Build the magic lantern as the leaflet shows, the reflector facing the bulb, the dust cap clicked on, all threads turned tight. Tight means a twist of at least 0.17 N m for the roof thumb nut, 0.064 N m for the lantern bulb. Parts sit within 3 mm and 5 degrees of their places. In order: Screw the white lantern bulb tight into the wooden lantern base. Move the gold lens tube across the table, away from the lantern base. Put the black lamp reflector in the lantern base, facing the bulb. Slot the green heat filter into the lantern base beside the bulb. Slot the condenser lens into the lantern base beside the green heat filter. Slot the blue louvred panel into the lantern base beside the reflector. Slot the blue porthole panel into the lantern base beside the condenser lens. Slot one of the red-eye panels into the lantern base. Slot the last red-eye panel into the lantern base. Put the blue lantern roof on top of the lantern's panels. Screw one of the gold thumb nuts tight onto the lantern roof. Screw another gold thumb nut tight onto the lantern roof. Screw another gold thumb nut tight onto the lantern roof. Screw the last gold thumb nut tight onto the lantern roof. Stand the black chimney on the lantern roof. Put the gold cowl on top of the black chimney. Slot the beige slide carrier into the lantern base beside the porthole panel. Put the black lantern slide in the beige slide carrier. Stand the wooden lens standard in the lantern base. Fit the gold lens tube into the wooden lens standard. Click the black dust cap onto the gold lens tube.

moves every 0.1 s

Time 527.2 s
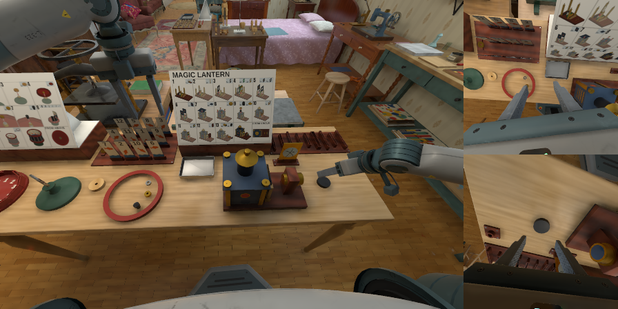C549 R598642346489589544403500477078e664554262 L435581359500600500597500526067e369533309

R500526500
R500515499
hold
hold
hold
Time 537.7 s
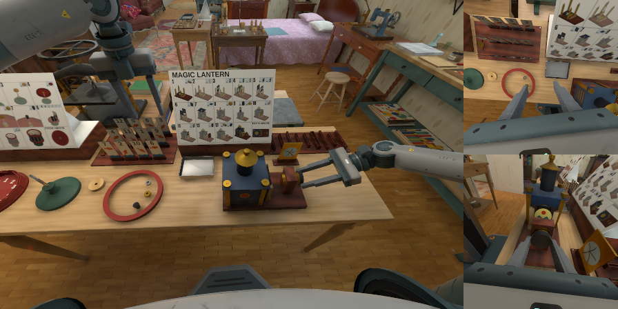C549 R563636335413550497497500600052e661561274 L435581359500600500597500526067e369533309

R505501499
R509501499
hold
hold
hold
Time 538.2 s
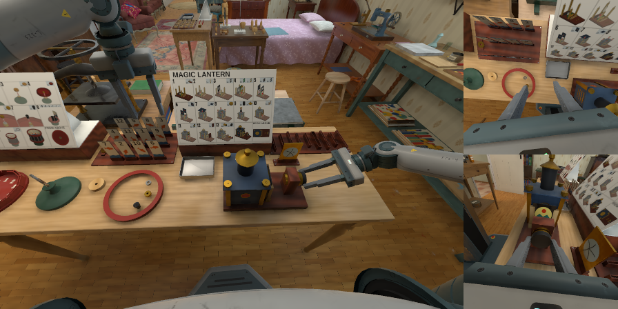C549 R566636335413550497497500600052e661561273 L435580359500600500597500526067e369533309

hold
R500499499
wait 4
R500500499
hold
hold
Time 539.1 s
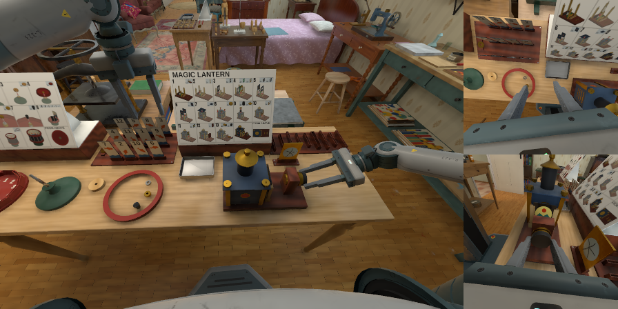C549 R566636335413550497497500600052e661561273 L435581359500600500597500526067e369533309

hold
R497499499
R494499499
hold
R495499499
hold
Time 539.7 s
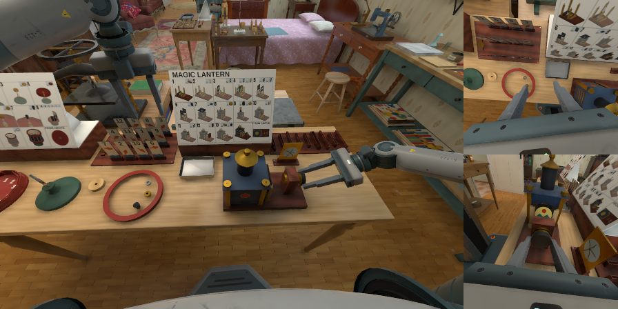C549 R565636335413550497497500600052e661561273 L435581359500600500597500526067e369533309

hold
hold
R499499499501500500514
hold
hold
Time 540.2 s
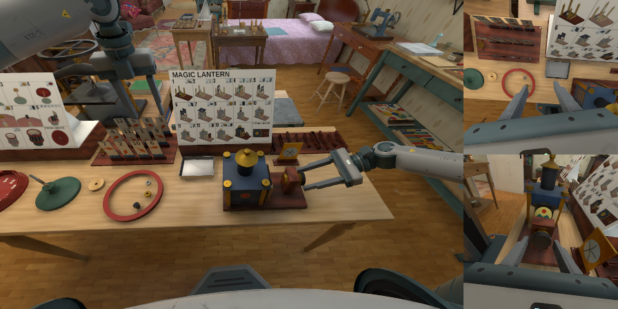C549 R565636335413550497497500600066e661561273 L435581359500600500597500526067e369533309

R499499499500500500500
hold
hold
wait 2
R512491499
R525484499
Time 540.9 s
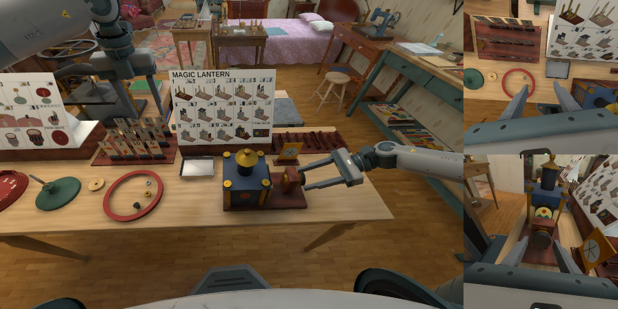C549 R566635335413550497497500600066e661561273 L435581359500600500597500526067e369533309

R538475500500500499500
R543470500500500497500
R543462501500500492500
R539456500500500487500
R533450500501500481500
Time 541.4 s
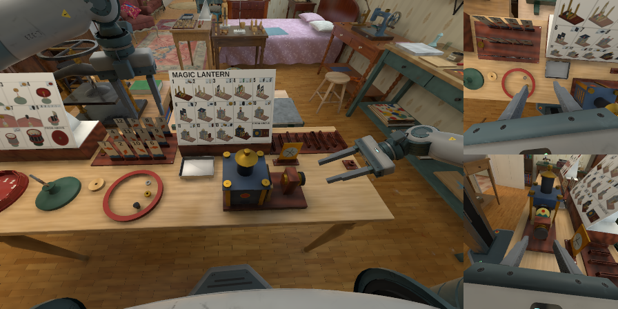C549 R581624336417555497497500600066e664556263 L435580359500600500597500525067e369533309

R528447499501500476500
R524446500501500473500
R522447500501500472540
R520452501501500475540
R517460500501500479540
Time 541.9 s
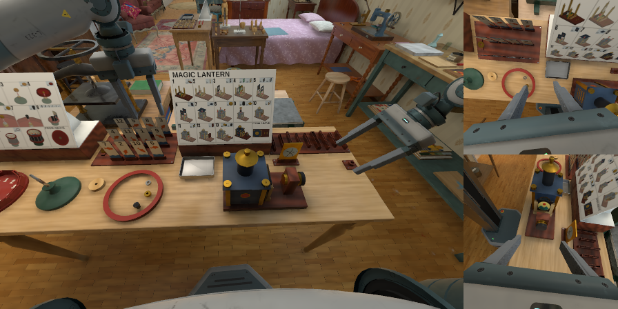C549 R591604336440580498496500600104e665552259 L435581359500600500597500526067e369533309

R511473500500500486524
hold
R501493499500500497500
hold
hold
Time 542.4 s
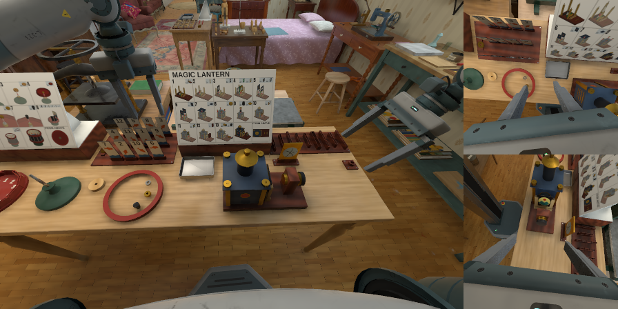C549 R594597336450587499497500600128e665550261 L435581359500600500597500526067e369533309

hold
hold
hold
hold
R498499499
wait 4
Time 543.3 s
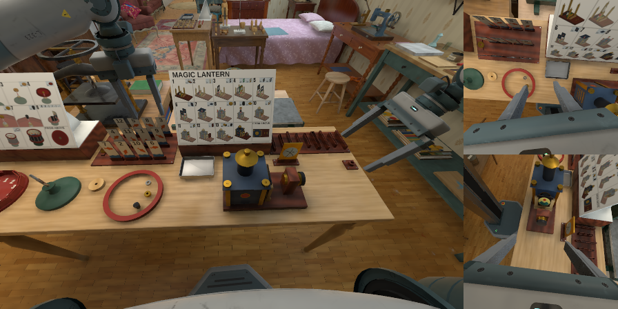C549 R594597336450587499497500600128e665550261 L435581359500600500597500526067e369533309

hold
hold
hold
hold
hold
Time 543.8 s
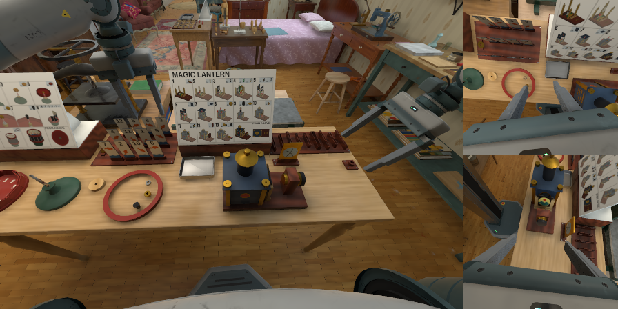C549 R594597336450587499497500600128e665550261 L435581359500600500597500526067e369533309

done
